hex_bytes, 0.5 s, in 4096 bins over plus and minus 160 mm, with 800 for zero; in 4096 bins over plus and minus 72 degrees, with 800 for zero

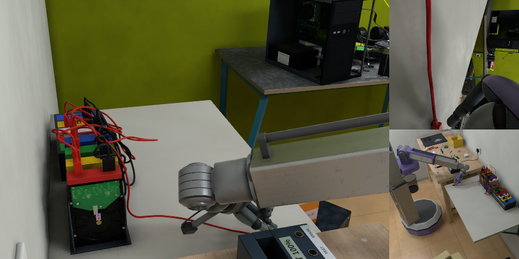R 169 572 738, 74 66 -15, 16 5 99, 0, tips 16 37 121, 16 58 121, 6 36 86, -9 31 77, -18 32 69. Base. Camera 604, 1 43 90, 100 -2 0

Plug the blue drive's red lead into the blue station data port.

8908048A5800800800FF28037F47FC8048167FB800800800800800800800800800800800800
